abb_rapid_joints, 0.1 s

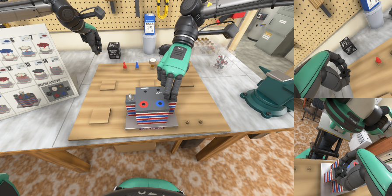R joints 129 26 -126 91 -18 87 67, 373 -64 136, -8 4 -100, -91 40 9, 29, tips 12 23 124, 24 69 125, 7 67 124, -10 42 56, -22 42 51. L joints 117 53 -109 91 72 -59 51, 626 270 148, 9 1 -100, -99 -11 -9, 26, tips 16 -27 124, 24 -69 125, 6 -69 125, -11 -43 56, -22 -42 51. Torso joints 291. Base. Head 3 44. Camera 116 4 393, 66 4 -75, 5 -100 0
T_ROB_R: MoveAbsJ [129.2,26.1,-126.1,91.3,-17.8,87.5,67.1], vmax, fine, tool0;
T_ROB_R: g_MoveTo 29.5;
T_ROB_R: Set_thumb [12.4,23.4,124.0];
T_ROB_R: Set_index [24.0,69.0,125.2];
T_ROB_R: Set_middle [6.6,66.9,124.3];
T_ROB_R: Set_ring [-10.4,42.4,56.1];
T_ROB_R: Set_little [-21.9,41.8,50.9];
T_ROB_L: MoveAbsJ [117.3,53.1,-108.9,90.6,72.5,-59.5,50.7], vmax, fine, tool0;
T_ROB_L: g_MoveTo 26.5;
T_ROB_L: Set_thumb [15.5,-27.4,123.8];
T_ROB_L: Set_index [24.2,-69.1,125.4];
T_ROB_L: Set_middle [5.9,-68.7,124.9];
T_ROB_L: Set_ring [-10.5,-42.8,55.8];
T_ROB_L: Set_little [-22.0,-41.5,51.1];
Set_torso [290.5];
Set_base [0.0,0.0,0.0];
Set_head [3.1,43.9];

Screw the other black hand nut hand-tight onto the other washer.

T_ROB_R: MoveAbsJ [131.0,34.6,-126.3,98.9,-17.9,74.9,82.2], vmax, fine, tool0;
T_ROB_R: g_MoveTo 14.1;
T_ROB_R: Set_thumb [23.5,52.5,115.0];
T_ROB_R: Set_index [21.4,53.7,121.0];
T_ROB_R: Set_middle [5.3,58.0,121.7];
T_ROB_R: Set_ring [-10.6,42.6,56.0];
T_ROB_R: Set_little [-21.2,41.0,51.5];
T_ROB_L: MoveAbsJ [117.3,53.1,-108.9,90.5,72.5,-59.5,50.6], vmax, fine, tool0;
T_ROB_L: g_MoveTo 11.1;
T_ROB_L: Set_thumb [18.0,-53.3,114.7];
T_ROB_L: Set_index [22.2,-56.1,122.2];
T_ROB_L: Set_middle [5.7,-56.4,119.9];
T_ROB_L: Set_ring [-10.7,-43.1,55.4];
T_ROB_L: Set_little [-21.2,-40.6,51.9];
Set_base [0.1,-0.1,0.0];
Set_head [3.1,43.8];
